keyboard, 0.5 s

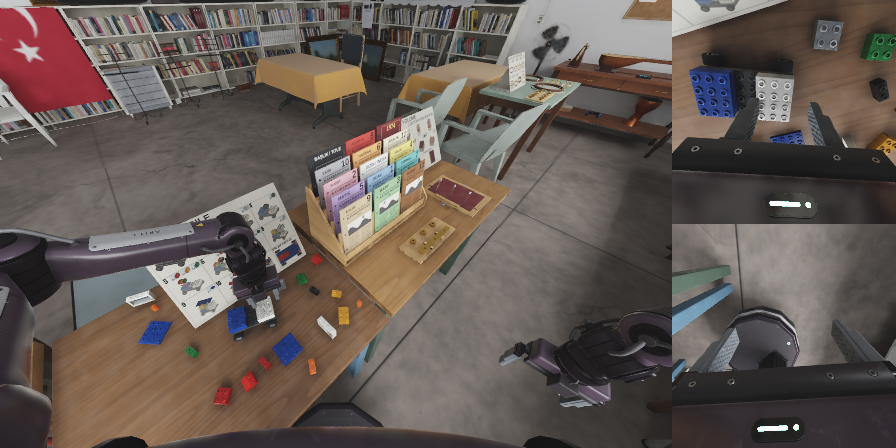R 450 613 102, 0 100 -1, 77 0 -63, 110. L -209 630 302, 0 100 0, 92 0 38, 56. Base. Head 0 46. Camera 717, 0 72 70, 100 0 0

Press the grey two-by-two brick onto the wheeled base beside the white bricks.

R> w1 L> d13 f9 w82 x10
